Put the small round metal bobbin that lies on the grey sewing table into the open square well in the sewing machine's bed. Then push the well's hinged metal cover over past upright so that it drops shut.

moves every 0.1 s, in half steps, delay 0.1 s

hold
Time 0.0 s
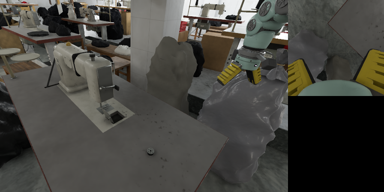C533 R585553363500600501401500486087e586495322

hold
Re480496501
Re468494502
R498500500e466492504
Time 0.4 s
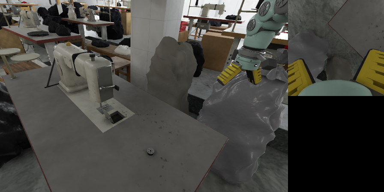C533 R585554363500600501401500486087e585495322

Re470492504
R498500500500500500460e470492504
R482500493500506500460e470488496
R461500484500514500460e467484486
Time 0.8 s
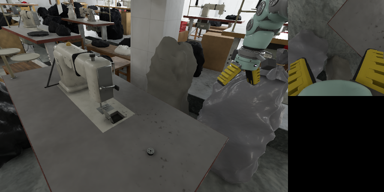C533 R585554363500600501401500486080e578494322

R441500475500520500500
R426500468500526500500
R414498463500530500500
R408498459500532500500
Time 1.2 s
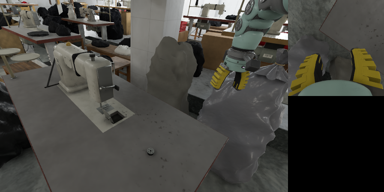C533 R572554357500600500400500502049e570489318

R404498459500534500500e467472474
R404500457500534500500e485488473
R408500459502534500500e487498479
R405500455500534502500e485502485
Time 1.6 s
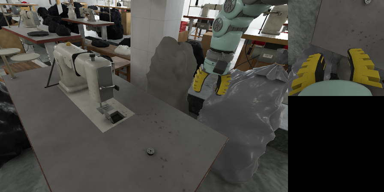C533 R552554348501600500403501526045e563483313

R406498457500536502500e484508495
R408500457500536500500e478508501
R408502459500536500500
R410502461498534502500
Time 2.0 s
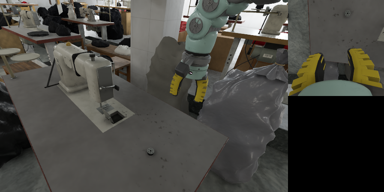C533 R532553339501600501413500549045e558484311

R416500464498532502500
R426500470500528502500
R443500475498524500500
R459502482498518500500
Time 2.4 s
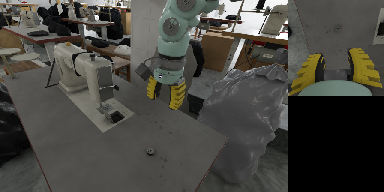C533 R514553332500600501425499566045e549483315

R480502493498512500500
hold
hold
hold
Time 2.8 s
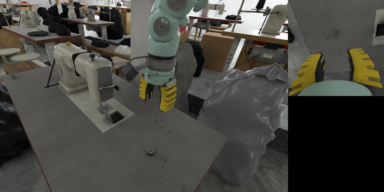C533 R510553330500600500429500571045e545482319

R502502500
hold
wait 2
Re500504494
R500498500
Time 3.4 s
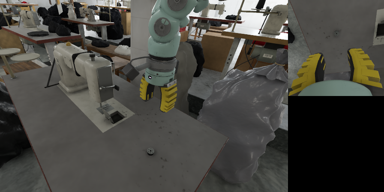C533 R510553330500600500429500571045e546483319

Re501510488
Re501512488
Re499514486
Re499512486
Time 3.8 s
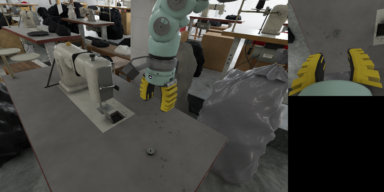C533 R511553330500600500429500571045e546484316

Re499514486
R498498502e497514486
Re497516486
R498500502e497518488
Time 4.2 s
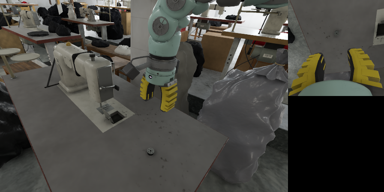C533 R511553330500600499429500571045e546487313

Re497518488
Re499522488
R500500502e499524490
R500500500502498498500e497526490
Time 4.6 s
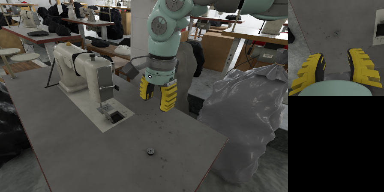C533 R511553330499600499429500571045e546491311

Re497526490
Re498526492
Re496520494
R498502502e496520494
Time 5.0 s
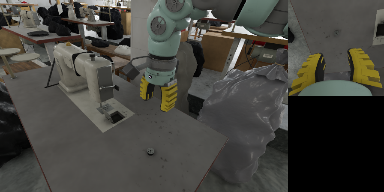C533 R511553330500600500429500570045e546496309

Re496520494
Re496518494
Re494516494
Re494518492
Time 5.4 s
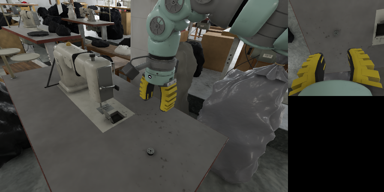C533 R510553330500600500429500570045e545500307

Re494522492
Re494518494
R500502500e496512496
Re496508498
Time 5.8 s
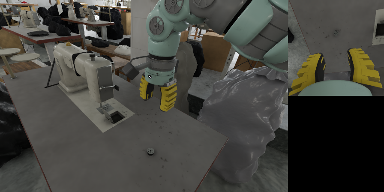C533 R511553330500600500429500570045e543504306

R500502502
Re498506498
hold
hold
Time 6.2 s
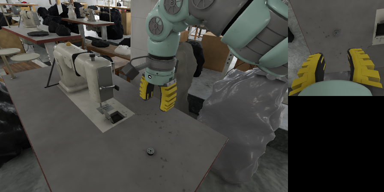C533 R510553330500600500429500570045e543505306

hold
R500502500500502500500
hold
hold
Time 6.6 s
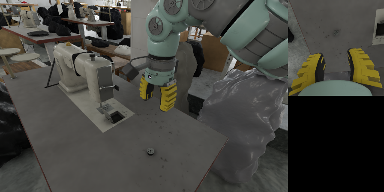C533 R510553330500600500429500570045e543506306

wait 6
R500504500
R500514500e500514500
R500528500e500526500
R500540500e500540500
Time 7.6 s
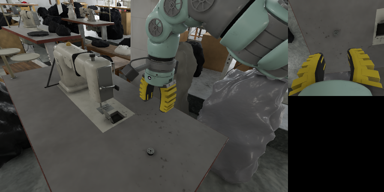C533 R510555330500600500429500571045e543507306

R500548500e502546500
R500556500e502552502
R500552500e502548500
R500546500e500546500
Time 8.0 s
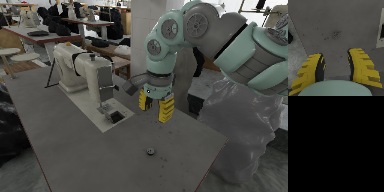C533 R511565330500600500429500571045e543516306

R498542500e500544498
R500548500e500548500
R500548500e500548500
R500546500e500546500
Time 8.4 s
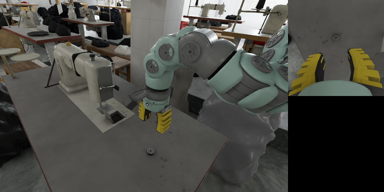C533 R510574330500600500429500571045e543526306

R498544500e500544500
R500544500e500544500
R500544500e500544500
R500544500e500544500
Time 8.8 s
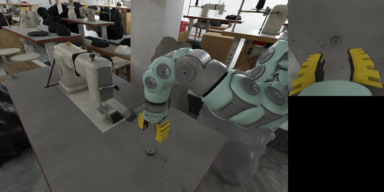C533 R510584330500600500429500571045e543535306

R500542500e500542500
R500542500e500542498
R500542500e500544498
R500536500e498542498
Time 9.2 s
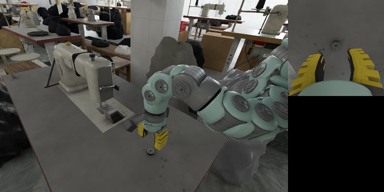C533 R511593330500600500429500571045e543544306

R500526500e498530498
R500514500e500516498
hold
hold
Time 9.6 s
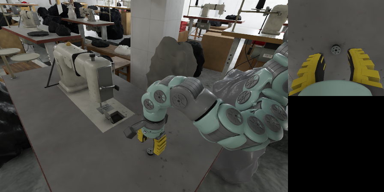C533 R510598330500600500429500571045e543551306

R502520502
R504536502e506534508
R504542502e505540512
R502534502500498500500e507536510
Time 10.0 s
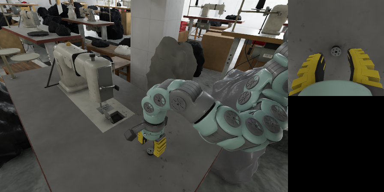C533 R511602330500600500429500571045e543554306

R500528502e506526508
R500522500
R500516500
R500510500
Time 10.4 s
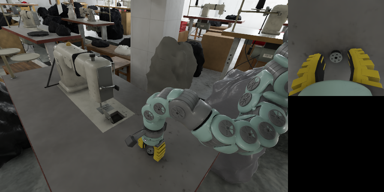C533 R511608331500600500429500570045e544559308

R500506500
hold
hold
R502502500500500500470
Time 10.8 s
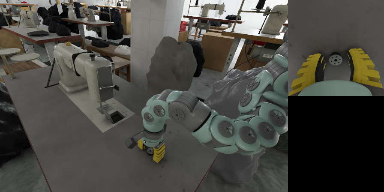C533 R511609331500600500429500570045e545560308

hold
hold
hold
hold
hold
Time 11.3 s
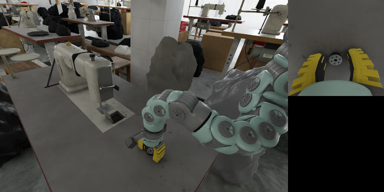C533 R511609331500600500429500570040e545560308

R502502498
hold
hold
hold
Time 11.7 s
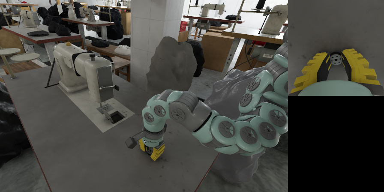C533 R511609331500600500429500570021e545560308

hold
R500502500500500500494
hold
hold
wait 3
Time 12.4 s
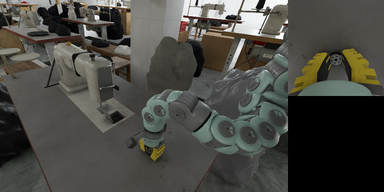C533 R511609331500600500429500570020e545560308

hold
R498482502
R492464508
R477452523506500506500
R460452542513500511500
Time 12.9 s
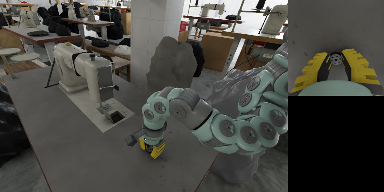C533 R511606331500600500429500570020e544558308

R445466559515500515500
R434484574517502517500
R426496580517502519500
R424502582519500521500
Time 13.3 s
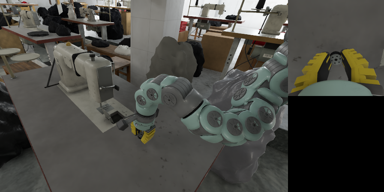C533 R500599342491599510429487570020e537556314

R426506582517500521500
R426506580517500521500
R430504574513500517500
R439506563509498514500
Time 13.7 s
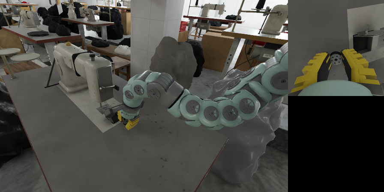C533 R485600359479595523433469567020e531557328

R453502551
R466502536
R483502521500500502500
R494502506
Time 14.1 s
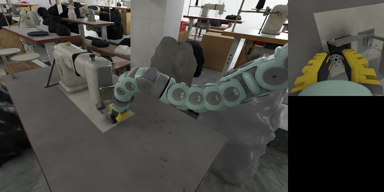C533 R475600370474593527434463565020e526555342

R498500498
hold
R496500502
R490506509
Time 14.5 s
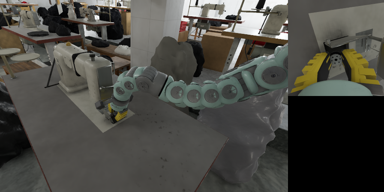C533 R474601371474593527434463565020e526555343

R483512519500502502500
R481522521
R483530519
R487532513
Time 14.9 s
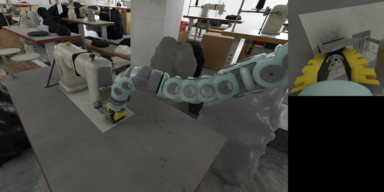C533 R471603374473592527435462566020e524553348

R491528511498500500500
R494520506
R498516504
R500510500
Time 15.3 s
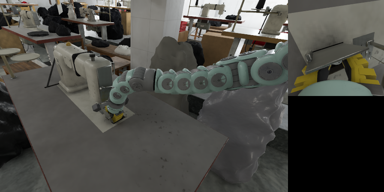C533 R468609377473593527435462566020e521551354

R500508500500500500510
R498502502500500500509
hold
hold
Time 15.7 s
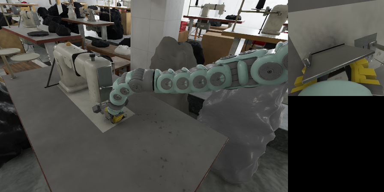C533 R468611377473593526435463566022e521551354

hold
hold
hold
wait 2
R502494496
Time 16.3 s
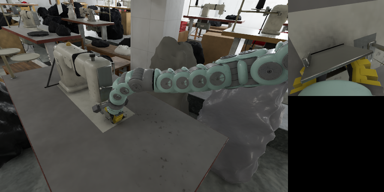C533 R468610377473593526435462566028e521551354

R504486494
R509472487
R513458483502500498480
R515442477e514492463
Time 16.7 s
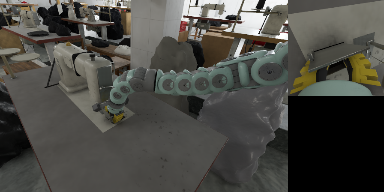C533 R469607376473593526435462566028e523552352

R513430473e510480459
R506428466500500500500e502472460
R494436456
R471460451
